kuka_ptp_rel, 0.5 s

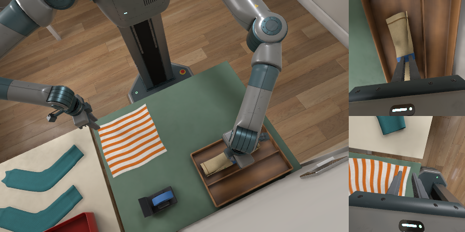R joints 36 80 -64 137 -116 78 147, 347 -395 838, 0 0 -100, -100 -1 0, 32. L joints 77 12 -95 56 -97 77 -43, 738 82 814, 0 0 -100, 100 1 0, 13. Torso joints 741. Base. Camera 841 -117 1702, -39 6 -92, 41 91 -11

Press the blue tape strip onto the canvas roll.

R: PTP_REL {A1 0.02, A2 -0.01, A3 0.01, A4 -0.05, A5 0.04, A6 0.00, A7 -0.05}
L: PTP_REL {A1 0.03, A2 3.59, A3 -0.79, A4 10.02, A5 -1.49, A6 0.08, A7 6.68}
